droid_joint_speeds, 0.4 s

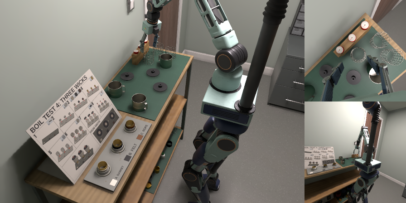R joints 24 37 -5 95 6 38 -4, 542 -271 129, 17 -7 -98, -48 -87 -2, 88. Torso joints 417. Base. Camera -32 1083 1004, 28 -69 -67, -93 -38 0

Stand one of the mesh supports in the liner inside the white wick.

[0.06, 0.16, 0.01, -0.09, 0.02, -0.07, -0.05, 0.36, 0.000, 0.000, 0.000, 0.000]
